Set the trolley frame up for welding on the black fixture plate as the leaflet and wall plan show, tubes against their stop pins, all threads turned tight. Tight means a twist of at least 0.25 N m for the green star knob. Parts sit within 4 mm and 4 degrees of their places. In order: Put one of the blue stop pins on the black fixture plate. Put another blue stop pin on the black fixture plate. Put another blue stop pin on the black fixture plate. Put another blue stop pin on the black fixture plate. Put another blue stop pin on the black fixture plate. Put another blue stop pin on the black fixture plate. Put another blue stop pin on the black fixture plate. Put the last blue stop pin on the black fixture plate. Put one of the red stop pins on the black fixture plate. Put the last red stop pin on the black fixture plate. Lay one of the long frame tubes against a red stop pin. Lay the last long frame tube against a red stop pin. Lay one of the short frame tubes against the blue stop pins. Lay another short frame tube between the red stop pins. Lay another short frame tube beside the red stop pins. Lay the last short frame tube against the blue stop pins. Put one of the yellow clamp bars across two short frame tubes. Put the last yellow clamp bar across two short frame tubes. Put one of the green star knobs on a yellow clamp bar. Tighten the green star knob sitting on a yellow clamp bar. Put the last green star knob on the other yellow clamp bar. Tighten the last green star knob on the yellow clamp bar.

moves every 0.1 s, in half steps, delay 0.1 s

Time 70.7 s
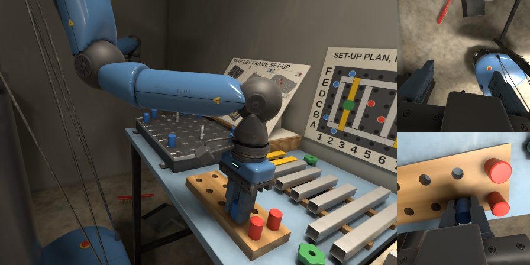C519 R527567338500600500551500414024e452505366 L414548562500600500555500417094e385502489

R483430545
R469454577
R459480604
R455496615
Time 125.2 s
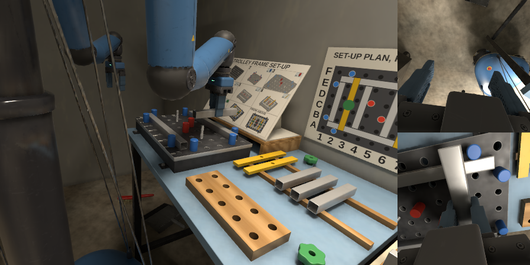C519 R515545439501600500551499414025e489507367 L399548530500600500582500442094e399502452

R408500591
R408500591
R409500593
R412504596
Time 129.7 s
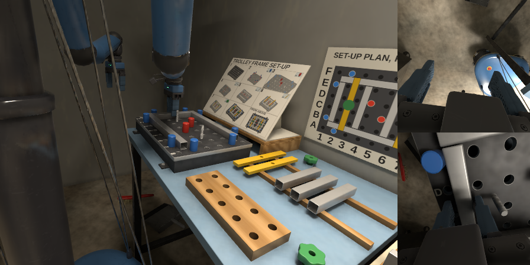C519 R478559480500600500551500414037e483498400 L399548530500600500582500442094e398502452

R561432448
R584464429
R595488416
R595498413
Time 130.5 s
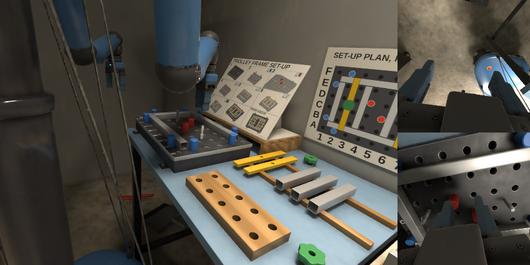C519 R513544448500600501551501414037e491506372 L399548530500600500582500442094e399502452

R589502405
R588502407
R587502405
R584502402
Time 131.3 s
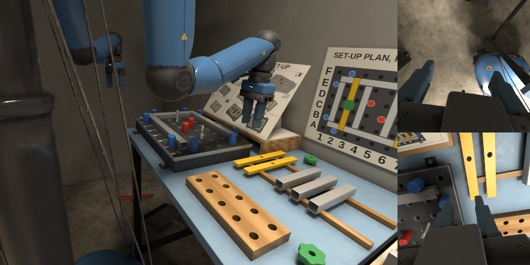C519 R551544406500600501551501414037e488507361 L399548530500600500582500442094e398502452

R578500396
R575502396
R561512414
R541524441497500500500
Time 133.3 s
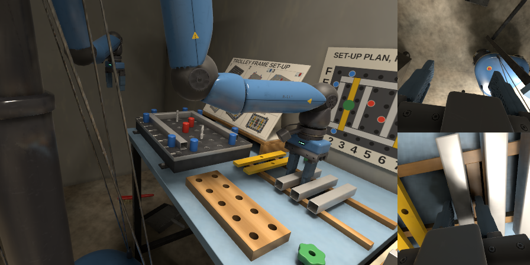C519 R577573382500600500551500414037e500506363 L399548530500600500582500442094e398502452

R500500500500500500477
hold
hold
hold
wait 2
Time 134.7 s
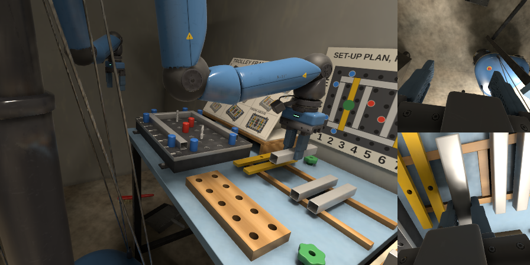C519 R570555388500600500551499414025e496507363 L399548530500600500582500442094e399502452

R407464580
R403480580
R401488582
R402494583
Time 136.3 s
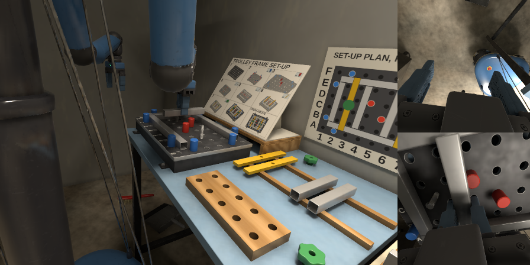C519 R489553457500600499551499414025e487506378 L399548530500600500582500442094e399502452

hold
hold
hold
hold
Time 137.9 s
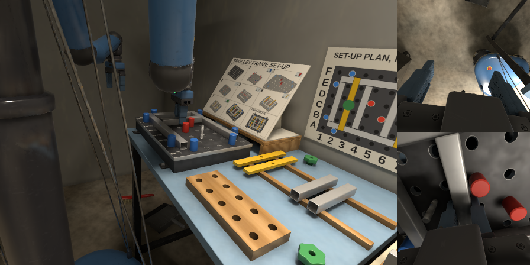C519 R488562457500600500551500414025e487506377 L399548530500600500582500442094e398502452

R503506498
R502502496
R500502497
R500504497
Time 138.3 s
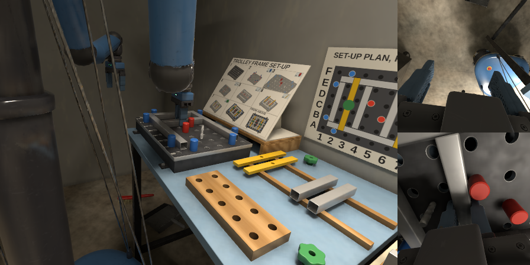C519 R489563457500600500551500414025e487506377 L399548530500600500582500442094e398502452

hold
hold
R500498500500500500500
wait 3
R499500498500500500512
R500502497
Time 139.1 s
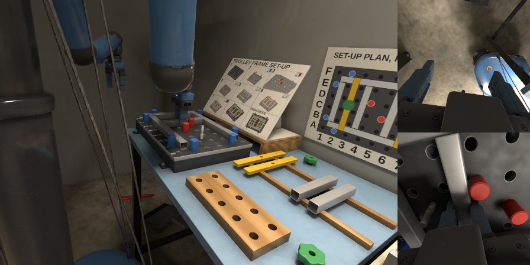C519 R489563457500600500551500414025e487506377 L399548530500600500582500442094e398502452

R502502496500502500500
hold
R500492500
R500470500
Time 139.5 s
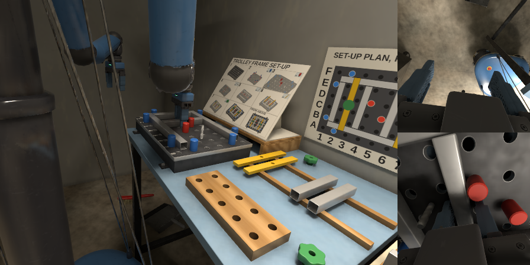C519 R489563456500600500551500414037e487506376 L399548530500600500582500442094e398502452

R508446494
R533430474
R562434453
R583456434
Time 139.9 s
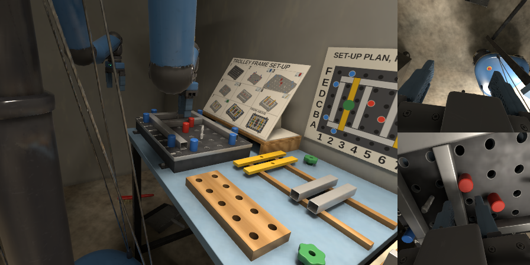C519 R496550451500600500551500414037e488506373 L399548530500600500582500442094e398502452

R594480425
R596494421499500498500
R594500419
R593502417
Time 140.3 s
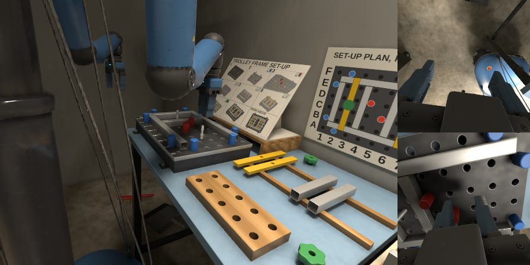C519 R517547434500600501551501414037e487507362 L399548530500600500582500442094e399502452

R592502416
R590500413
R590500410
R589502408
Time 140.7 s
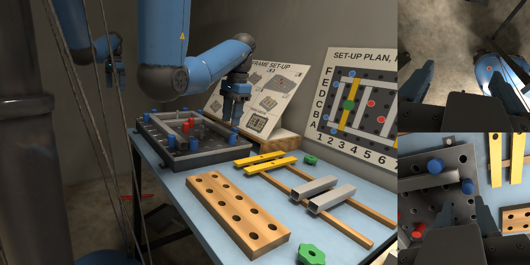C519 R534547417500600501551501414037e485507358 L399548530500600500582500442094e398502452

R587502409
R585502409
R584502405
R583500403
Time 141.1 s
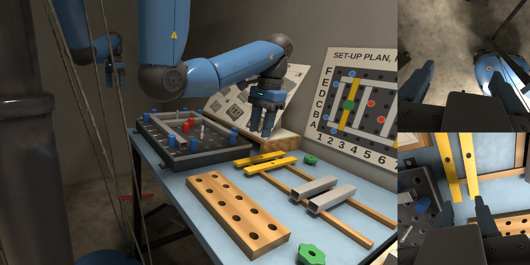C519 R555547395500600501551501414037e486507360 L399548530500600500582500442094e398502452

R581500404
R579502401
R572502406
R555506426
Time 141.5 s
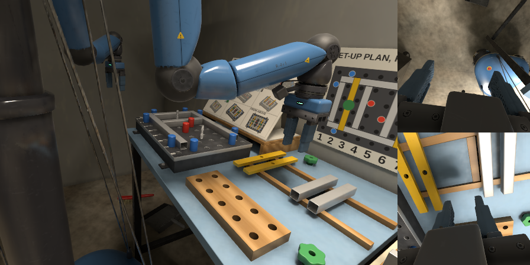C519 R572547374500600501551501414037e495507361 L399548530500600500582500442094e398502452

R536508451
R517506475
hold
hold
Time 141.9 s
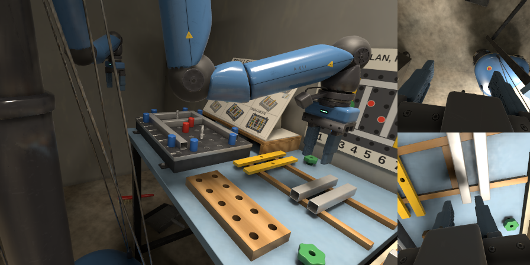C519 R577548367500600501551501414037e499506361 L399548530500600500582500442094e398502452

hold
R517506510
R537518520
R546544526
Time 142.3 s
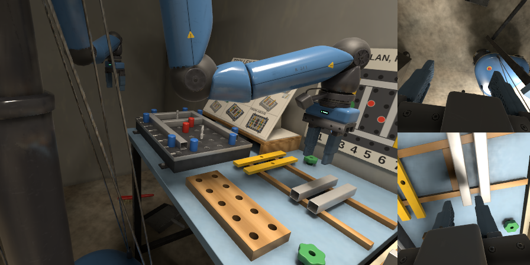C519 R580550370500600500551500414037e502506362 L399548530500600500582500442094e398502452

R544568527
R531580519
R514582509
R504566502
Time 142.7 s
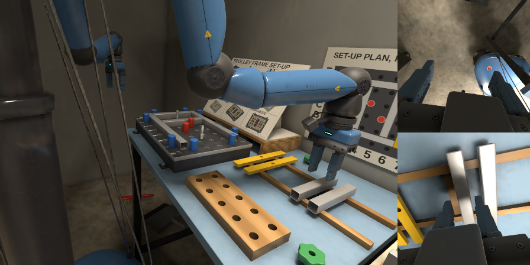C519 R587565374500600500551500414037e508505363 L399548530500600500582500442094e398502452

R499544498
R499522498
hold
hold
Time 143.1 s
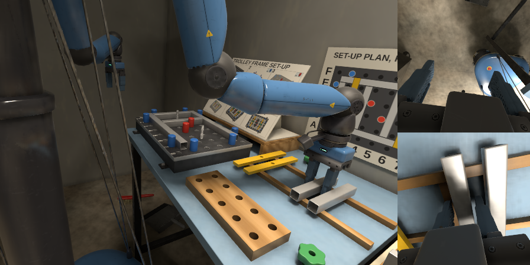C519 R587573374500600500551500414037e509504363 L399548530500600500582500442094e398502452

R500500500500500500477
hold
hold
hold
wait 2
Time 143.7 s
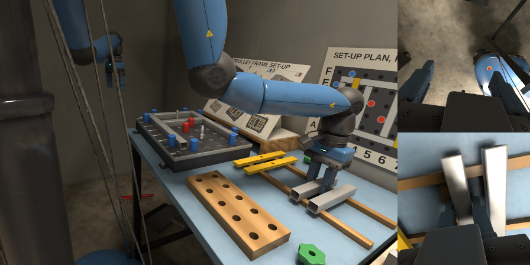C519 R588573374500600500551500414025e509504363 L399548530500600500582500442094e398502452

R500496500
R500484500
R498464501
R490438507
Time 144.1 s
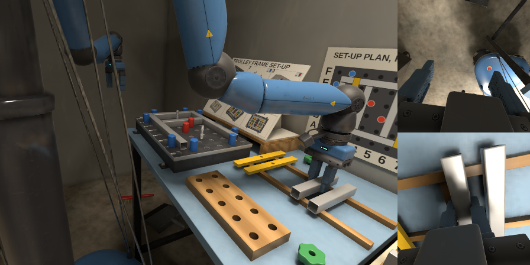C519 R588571374500600500551500414025e509504363 L399548530500600500582500442094e398502452

R479418515
R453414534
R428422554
R412440569
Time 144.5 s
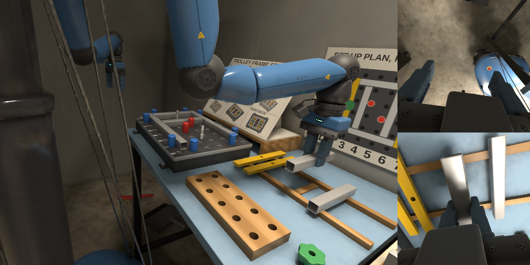C519 R580554379501600500551500414025e504506363 L399548530500600500582500442094e399502452

R401458574
R398474577
R398484577
R396490578
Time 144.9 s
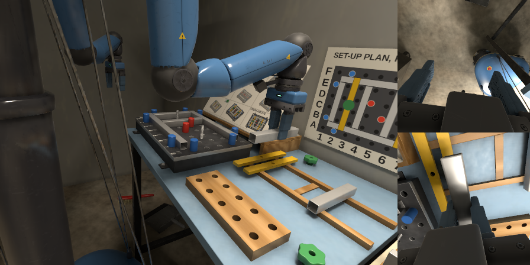C519 R556545398501600500551499414025e488507361 L399548530500600500582500442094e398502452

R396496581
R396498581
R396500581
R396502581
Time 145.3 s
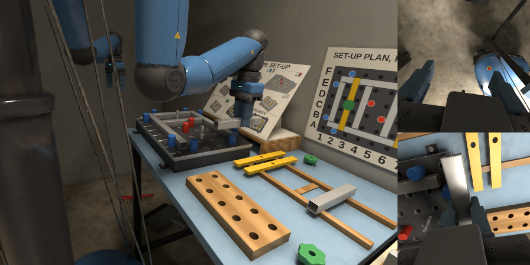C519 R536545413501600499551499414025e484507357 L399548530500600500582500442094e399502452

R397506580
R399518578
R404532572
R433546551
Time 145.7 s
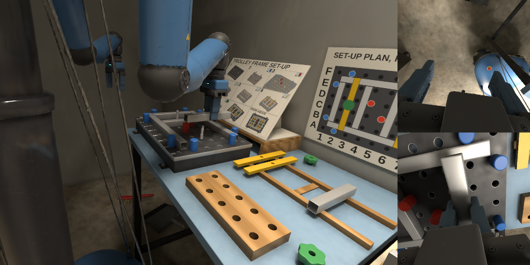C519 R513548431501600499551499414025e485507358 L399548530500600500582500442094e399502452

R466552527
R485532511
hold
R500500500
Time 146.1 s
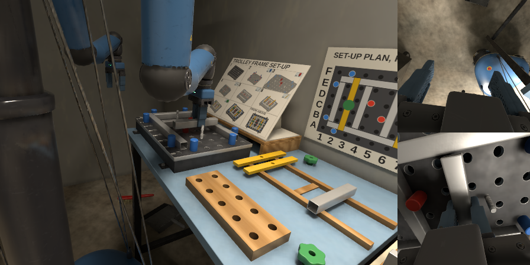C519 R506556436500600500551500414025e486507359 L399548530500600500582500442094e398502452

hold
hold
R498500501500498500500
R498504504
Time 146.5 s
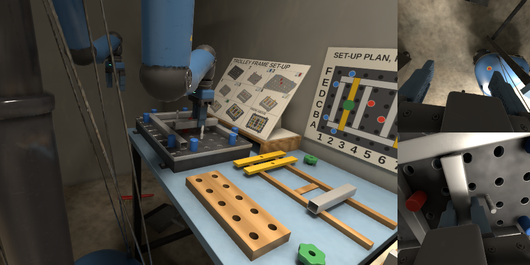C519 R506556436500600500551500414025e486507359 L399548530500600500582500442094e398502452

R498506504
R498508501
R499510498
R499510498
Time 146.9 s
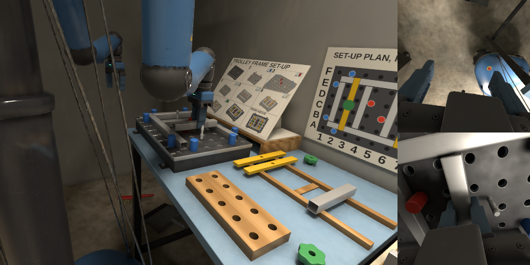C519 R506558437500600500551500414025e486507360 L399548530500600500582500442094e398502452

R498508501
R498508501
R498508501
R498510501
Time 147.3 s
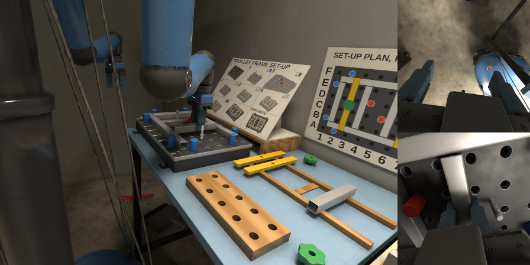C519 R506561437500600500551500414025e486507360 L399548530500600500582500442094e398502452

R500510500
R500508500
R498506501
R498504504
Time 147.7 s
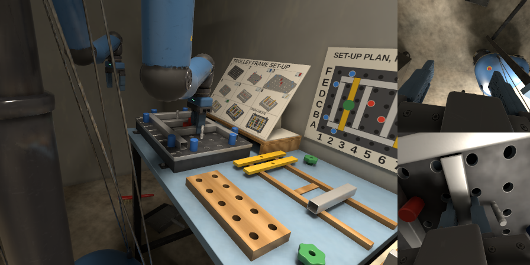C519 R505563437500600500551500414025e486507360 L399548530500600500582500442094e398502452

R498502504
R498502501
R498502501
hold
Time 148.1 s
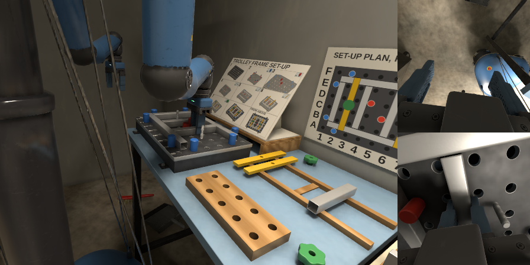C519 R505564438500600500551500414025e486507360 L399548530500600500582500442094e399502452

hold
hold
R500498500
hold
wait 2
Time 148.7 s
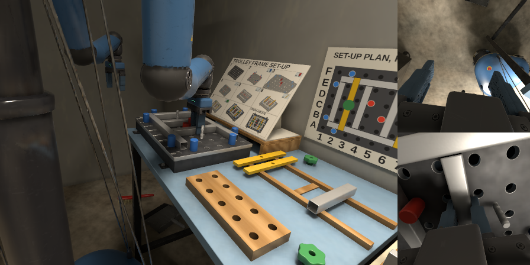C519 R505564438500600500551500414025e486507360 L399548530500600500582500442094e398502452

R498500501500500500512
R498502501
hold
hold
hold
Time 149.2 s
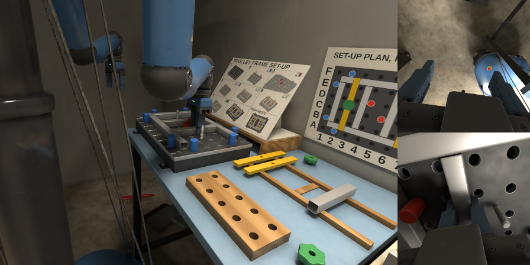C519 R505564438500600500552500414030e487507360 L399547530500600500582500442094e399502452

hold
R499490498
R499464498
R507436493
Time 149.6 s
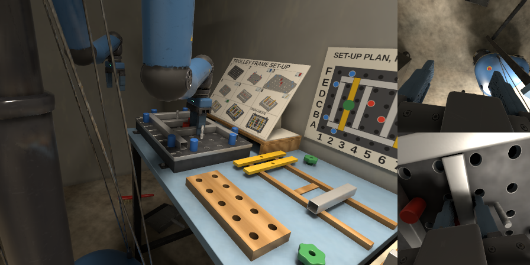C519 R505563438500600500552500414037e487507360 L399548530500600500582500442094e398502452

R526414474
R548414453
R570444429
R585476413
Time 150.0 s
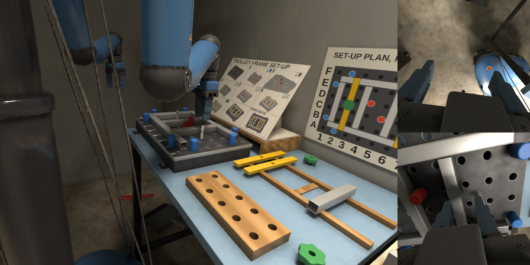C519 R513545431500600501552500414037e485507357 L399548530500600500582500442094e398502452

R589494405
R589498405
R591500407
R592502406497500500500
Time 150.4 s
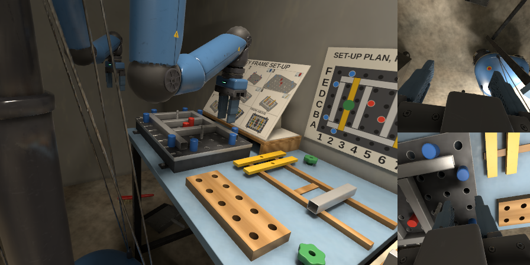C519 R532543410500600501552501414037e480507354 L399548530500600500582500442094e398502452

R592500406
R591500407
R592502406
R594500405
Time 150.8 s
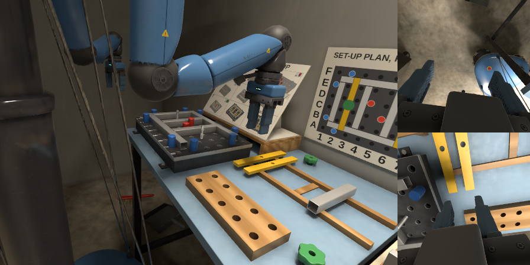C519 R549543393499600501552501414037e482507358 L399548530500600500582500442094e398502452

R592500406
R592502406
R592502406
R581508414
